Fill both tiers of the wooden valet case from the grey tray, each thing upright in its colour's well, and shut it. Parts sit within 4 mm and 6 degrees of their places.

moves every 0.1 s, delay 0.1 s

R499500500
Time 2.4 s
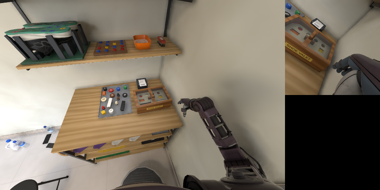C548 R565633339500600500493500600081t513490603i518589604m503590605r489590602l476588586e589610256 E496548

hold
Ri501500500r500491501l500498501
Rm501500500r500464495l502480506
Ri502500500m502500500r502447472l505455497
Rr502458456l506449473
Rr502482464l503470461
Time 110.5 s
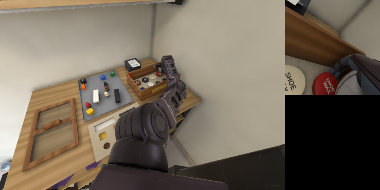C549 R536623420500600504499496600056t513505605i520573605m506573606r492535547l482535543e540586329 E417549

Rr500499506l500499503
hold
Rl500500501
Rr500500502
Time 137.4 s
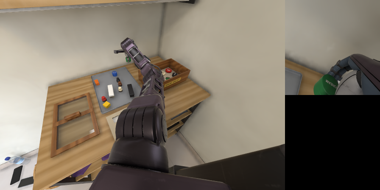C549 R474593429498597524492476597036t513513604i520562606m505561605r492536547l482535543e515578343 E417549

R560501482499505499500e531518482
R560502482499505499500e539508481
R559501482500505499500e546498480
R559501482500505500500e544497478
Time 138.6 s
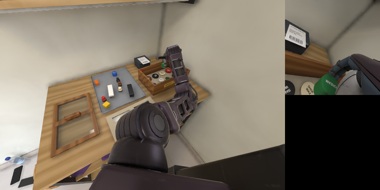C549 R543597410503597523510476597036t513513604i520562606m505561605r492536547l482535543e550589317 E417549

R520546493e494523485
R509542496
R503533498
R500520499
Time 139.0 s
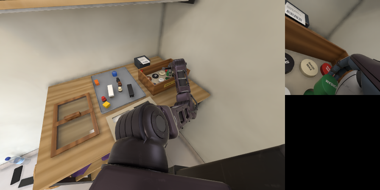C549 R553614407503597523512476596036t513513604i520562606m505561605r492536547l482535543e549597310 E417549

R499509499
hold
hold
hold
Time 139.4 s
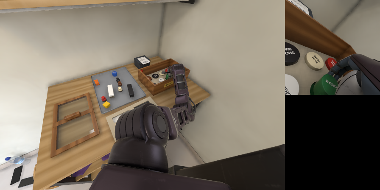C549 R553619407504597523512476596036t513513604i520562606m505561605r492536547l482535543e548599309 E417549

hold
hold
R497498500
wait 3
R499502499
R499505499500500501500
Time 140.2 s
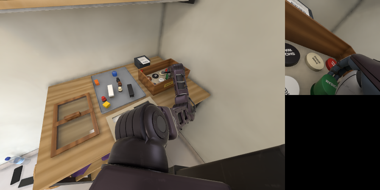C549 R553619407504597523512476596036t513513604i520562606m505561605r492536547l482535543e548599310 E417549

R499506499
R499505499t500510499i499495499m500495499
R499503499t500504500i500498500m500498500
Rt500499500i500501500m500501500
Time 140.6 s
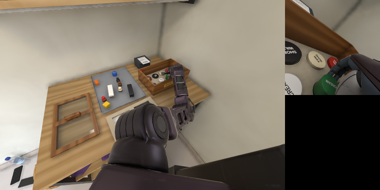C549 R553621407503597523512477596036t513513604i520562606m505561605r492536547l482535543e548600309 E417549

Rt500497500i500504500m500503500
Rt500495500i500505500m500505500
Ri500507500m500507500r500499504l500500502
Rt500499500i500504500m500505500r500499503l500499503
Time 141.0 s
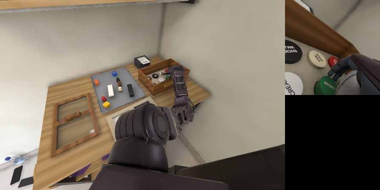C549 R553622407503597523512477596043t512509605i520565606m505564606r492536547l482535543e548600309 E417549

Rt500501500r500498506l500498505
Rt500502500r500500503l500499503
Rr500500503l500500503
Rr500500502
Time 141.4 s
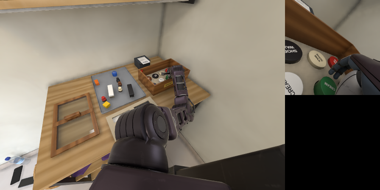C549 R553622407503597523512477596048t513509605i520569606m505569606r492535553l482533548e548600309 E417549

hold
Rr500500501
Rr500500501l501500501
R499493499
R499480499r500499501
R497465499l500499500
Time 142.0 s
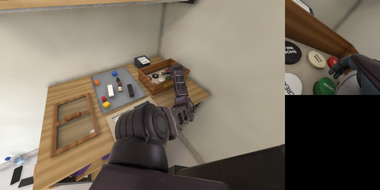C549 R553620407503597523512477597048t513509605i520569606m505569606r492534555l482533550e548600309 E417549

R494453499
R486449499t500497500i500503500m500503500
R476451498499499500500
R463459498499497501500
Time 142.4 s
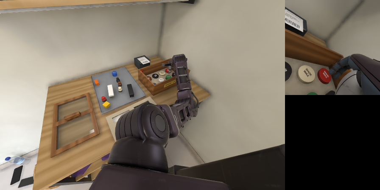C549 R550603407502597523512477596050t512508605i520571606m505571606r492533555l482532550e550594313 E417549

R452473498498494502500e500483514
R445486499498493503500e498487512
R444498498498493503500e494493512
R443504498498494503500e493495511
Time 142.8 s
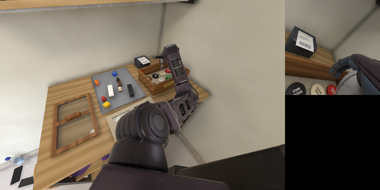C549 R531594407498598521505479598053t512507605i520572606m505572606r492533555l482532550e550588318 E417549

R442507498498494503500e491495512
R442507498498494503500e487497514
R442507498499493504500e482500516
R443507498499494503500
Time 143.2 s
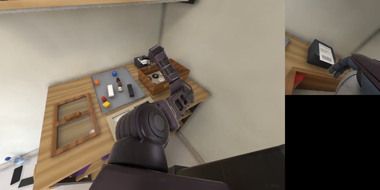C549 R509596406493598518498482598053t512507605i520572606m505572606r492533555l482532550e547586323 E417549

R443507498498494503500
R443507498498494503500e473503517
R443507498498493503500e473501517
R442506498499493503500e473498517
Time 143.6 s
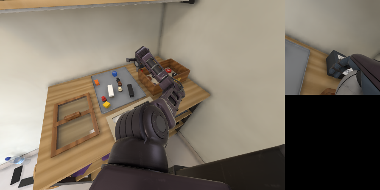C549 R487600406488598515491484598053t512507605i520572606m505572606r492533555l482532550e538587329 E417549

R442506498499494503500e474493518
R443507498499494503500e474490517
R443507498498494503500
R443507498498494503500
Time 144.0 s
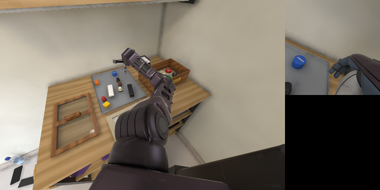C549 R464603405483598512483485597053t512507605i520572606m505572606r492533555l482532550e528585336 E417549

R443507498498494503500
R442507498499494503500
R442507498498493504500e467472517
R447507498499494503500e469467515
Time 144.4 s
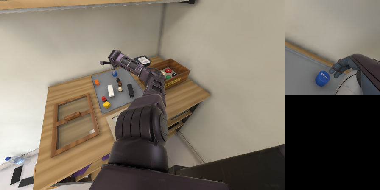C549 R442606405479597508476487596053t512507605i520572606m505572606r492533555l482532550e516579342 E417549

R457505499499495503500e471472511
R465504499499496503500e472486506
R468504500499497503500e470503501
R463504499499496502500e461521495
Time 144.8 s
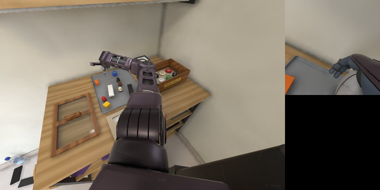C549 R425608404475597505470488595053t512507605i520572606m505572606r492533555l482532550e504568347 E417549

R459505498499495502500
R461504496499495502500
R471502497500497502500
R481500498
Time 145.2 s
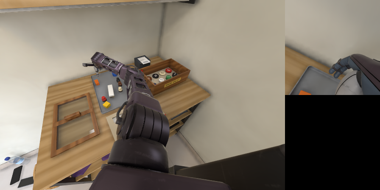C549 R411610404473596501465489593053t512507605i520572606m505572606r492533556l482532550e489576344 E417549

R487500499500499501500
R493500499
hold
hold
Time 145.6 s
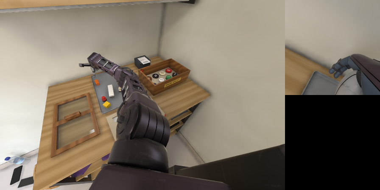C549 R406610404472596501464489593053t512507605i520572606m505572606r492533555l482532550e482577342 E417549

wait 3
R501499498
R502499498
hold
hold
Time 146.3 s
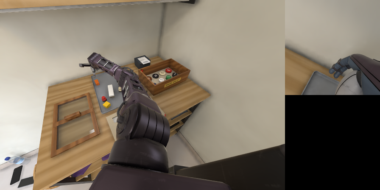C549 R406610404472596501464489593053t512507605i520572606m505572606r492533555l482532550e483577342 E417549

hold
B499499500
B493495500
B481487500
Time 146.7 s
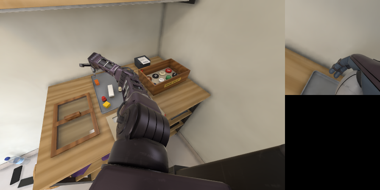C549 R407610404472596501464489593053t512507605i520572606m505572606r492533555l482532550e483577342 E417549

B469478500
B459471500
B455468500
B455468500
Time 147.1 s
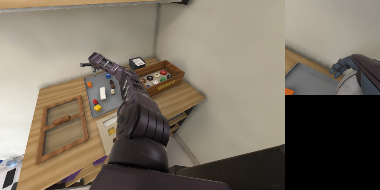C549 R407610404472596501464489593053t512507605i520572606m505572606r492533555l482532550e481577341 E417549

B460472500
B468477500
B481486500
hold
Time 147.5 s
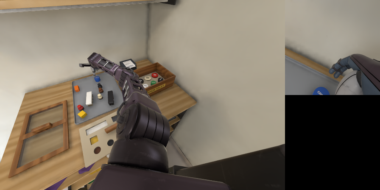C549 R406610403472596501464488593053t512507605i520572606m505572606r492533555l482532550e480577341 E417549

hold
hold
hold
hold
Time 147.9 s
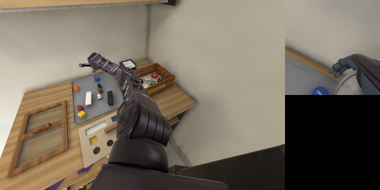C549 R407610404473596501464488593053t512507605i520572606m505572606r492533555l482532550e484577343 E417549

hold
hold
hold
R499504499497507499500
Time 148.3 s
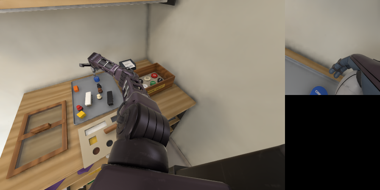C549 R406610404472596501464489593053t512507605i520572606m505572606r492533555l482532550e483577342 E417549

R499509500494514499500
R497512500492518498500
R497512500493518498500
R498507499495512499500
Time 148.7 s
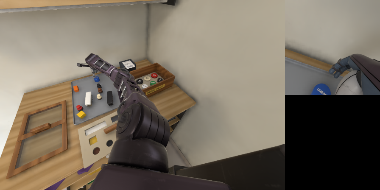C549 R406614404474596498481497598053t512507605i520572606m505572606r492533556l482532550e477578341 E417549

hold
hold
R501499499
hold
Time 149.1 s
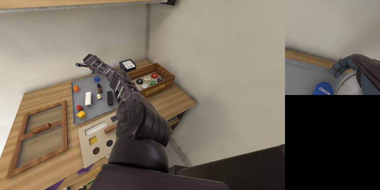C549 R405615404474597497488500599053t512507605i520572606m505572606r492533555l482532550e473578339 E417549

hold
R501509499
R502519499
R502523499
R501518499
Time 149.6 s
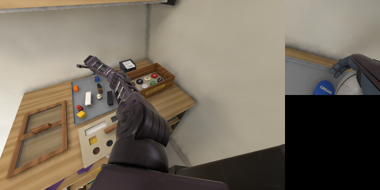C549 R406619404474597497488500599053t512507605i520572606m505572606r492533555l482532550e472579339 E417549

R501510498
hold
hold
R500499499500501500500t500505500i500497500m500495500
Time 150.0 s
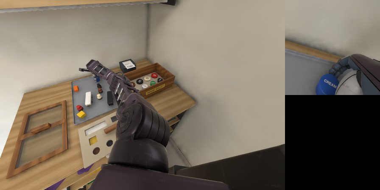C549 R406624404474597497488500599053t512507605i520572606m505572606r492533555l482532550e472581338 E417549

hold
Ri500496500m500495500
Rt500504500i500496500m500495500
Rt500504500i500496500m500494500
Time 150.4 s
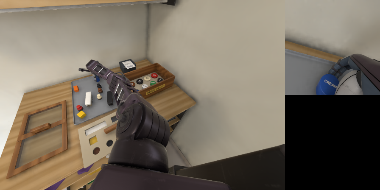C549 R406624404474597497489500599045t513511605i520569606m505567606r492533555l482532550e472581337 E417549

Rt500504500i500494500m500494500
Rt500499500i500494500m500499500
Ri500493500
Rt500502499i500498499m500497499
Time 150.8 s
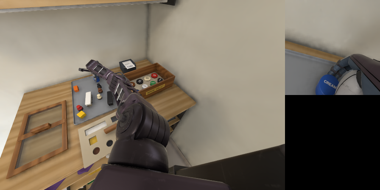C549 R406624404474597497489500599039t513512605i520563606m505563606r492533556l482532550e471581337 E417549

Rt501509499i499498499m500495499r500500499
Rt501513498i499497499m500494498r500500497l501500498
hold
Ri499495499r500500497l501500498
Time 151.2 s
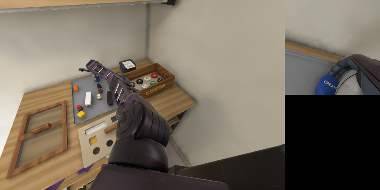C549 R406624404474597497489500599037t513513604i520562605m505562605r492533554l482532549e472581337 E417549

Rl501500498
Rm500494499r500500498
Rr500500498l500500498
Ri500494499r500500498l500500498
Rt500512498m500493498r500500498
R505494497r500501498l500501499
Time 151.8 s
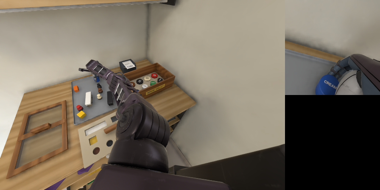C549 R406624404474597497489500599036t513513604i520562605m505562606r492533550l483533545e472581337 E417549

R513485494l500501499
R525478490t501513498
R538475485500502500500t501514498i499494499r499501499l500501499
R539478483500502499500i499493499m500492498e555482517
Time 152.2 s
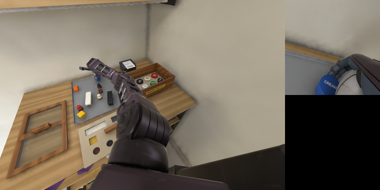C549 R410620403474597497489500599036t512513604i520562605m505562605r492534548l482534544e480581340 E417549

R531484486e542475514
R522490489r500501499l500501499e531472510
R518493491500501500500e525471508
R518493492500501500500e522472506
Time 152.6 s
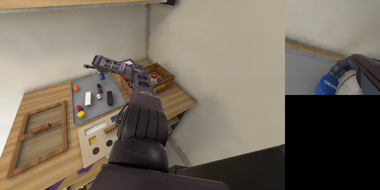C549 R422614398475597498491500600036t512513604i520561605m505562605r491535547l482535543e498573346 E417549

R518493491e521480503
R521491488499500499500
R527490486499501499500
R529489488500502499500e526526491
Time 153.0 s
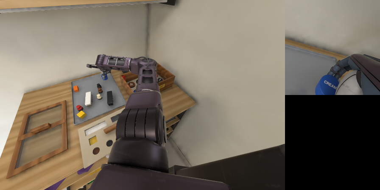C549 R429611395475597498492500600036t512513604i520561605m505562605r492535547l482535542e506566347 E417549

R525491491e521514493
R516494494e514504496
hold
hold
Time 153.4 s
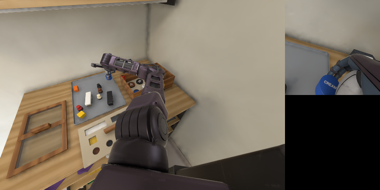C549 R439608391475597499494500600036t512513604i520561605m505562605r492535547l482535542e515573344 E417549

hold
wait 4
R499500499
hold
hold
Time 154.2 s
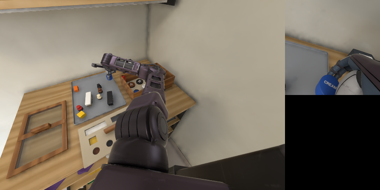C549 R439608391476597499494500600036t512513604i520561605m505562605r492535547l482535542e515573344 E417549

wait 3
Re500496500
hold
R500500498e500492500
Re500491499
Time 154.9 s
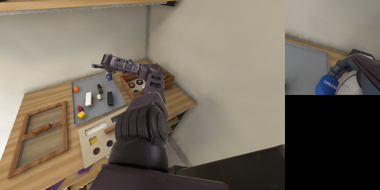C549 R439609391476597499494500600036t512513604i520561605m505562605r492535547l482535542e515573344 E417549

Re500488499
Re500488499
Re500487499
Re499485499
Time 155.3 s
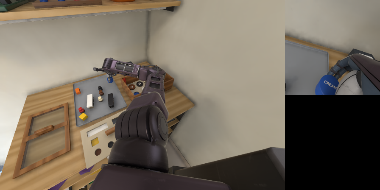C549 R439615391476597499494500600036t512513604i520561605m505562605r492535547l482535542e516575344 E417549

R500500499e499484499
Re498483500
Re498483500
Re497483499
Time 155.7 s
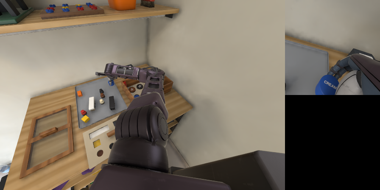C549 R439623391476597499494500600036t512513604i520561605m505562605r492535547l482535542e515577343 E417549

Re496483499
Re496483499
Re496485499
Re496487498
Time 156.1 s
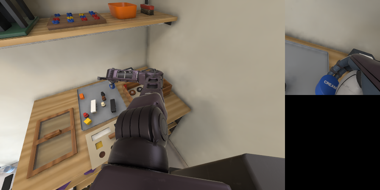C549 R439631391476597499494500600036t512513604i520561605m505562605r492535547l482535542e514578343 E417549

Re495487497
Re495488497
Rt502515498i499494499m500492497r500501500e495490496
Re495491495
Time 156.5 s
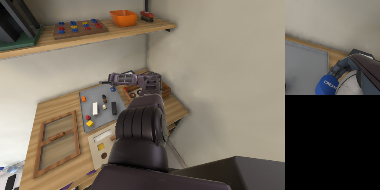C549 R439640391476597499494500600036t512513604i520561605m505562605r492535547l482535542e513582342 E417549

Re494491495
Re494492494
Re493492494
Re493492493
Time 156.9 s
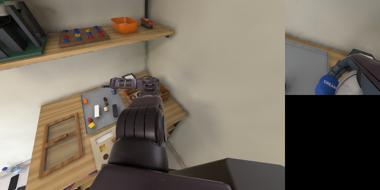C549 R439649391476597499494500600036t513513605i520561605m505561605r492536547l482535542e511587340 E417549

Re492491493
R500499499e492492493
Re492493494
Re493494495
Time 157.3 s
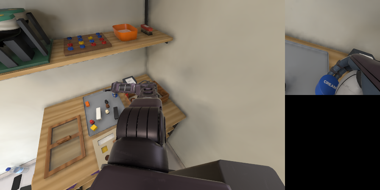C549 R439658391476597498494500600036t513513605i520561605m505561605r492536547l482535542e508593337 E417549

Re494495495
Re495495496
R500498499
Re497497498
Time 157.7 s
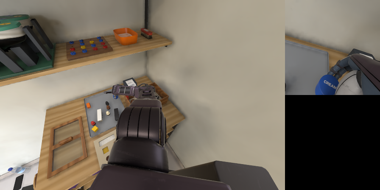C549 R439663391476597499494500600036t513513605i520561605m505561605r492536547l482535542e506596335 E417549

hold
Rt500514498
hold
hold
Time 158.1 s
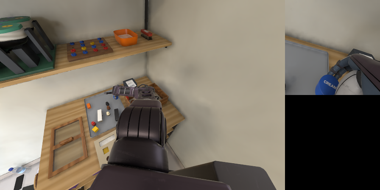C549 R439664391476597499494500600036t513513605i520561605m505561605r492536547l482535542e505596335 E417549

R503487497
R509475495500501500500
R521468490500503500500
R533470485500505500500
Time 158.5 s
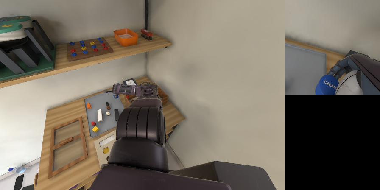C549 R441659390476597499495500600036t513513605i520561605m505561605r492536547l482535542e509594336 E417549

R541476481499508500500
R546482479499511499500
R549487478499512499500e543492485
R550490479500511499500e543496480
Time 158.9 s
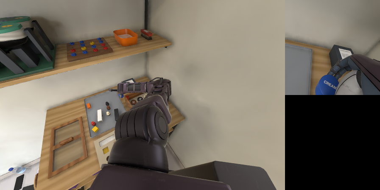C549 R457650383476597501506500600036t513513605i520561605m505561605r492536547l482535542e525586336 E417549

R551494479500511499500
R550500479500512499500e538514467
R546512480500512500500e531519464
R541524482500510500500
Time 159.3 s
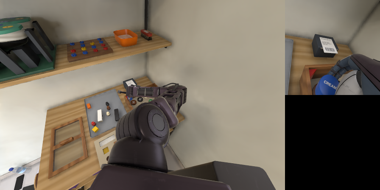C549 R477649376477597505521500598036t513513605i520561605m505561605r492536547l482535542e541587327 E417549

R531537486500506499500
R521545490
R510547494e493521487
R503542497e489519492
